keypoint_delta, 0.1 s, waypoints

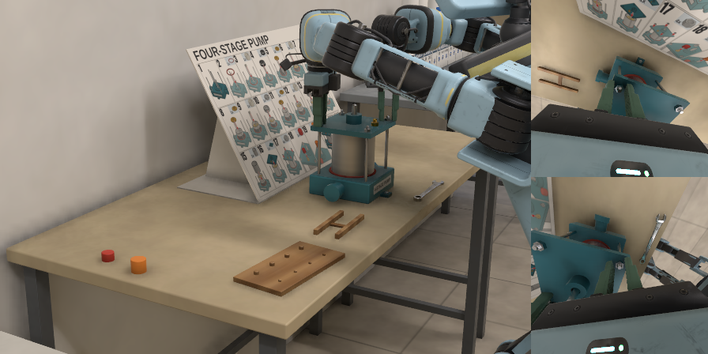R 299 453 1935, 1 100 0, 100 -1 -3, 20. L 130 454 1890, 0 100 0, 37 0 93, 20. Base. Camera 638, 0 30 95, 100 0 0

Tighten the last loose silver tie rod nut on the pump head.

R500499499516501469484501535 L501501500463499496536499504 B500500500
